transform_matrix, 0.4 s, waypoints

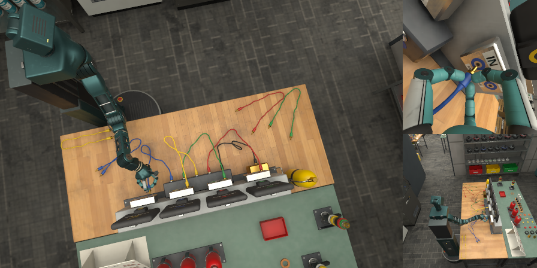R 195 -633 150, -1 -86 -50, -87 -25 43, 15, tips 0 -19 136, 10 6 135, -14 8 136. Base. Camera 518 -568 1482, 3 14 -99, 98 -22 0
matrix: 0.499 -0.867 -0.006 0.195 -0.437 -0.246 -0.865 -0.633 0.748 0.434 -0.502 0.150; gripper: 0.015; thumb: 0.000 -0.019 0.136; index: 0.010 0.006 0.135; middle: -0.014 0.008 0.136
base: 0.000 0.000 0.000

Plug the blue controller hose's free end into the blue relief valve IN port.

matrix: 0.503 -0.865 0.002 0.194 -0.433 -0.254 -0.865 -0.644 0.748 0.434 -0.502 0.150; gripper: 0.000; thumb: 0.000 -0.010 0.130; index: 0.010 0.004 0.136; middle: -0.005 -0.002 0.127
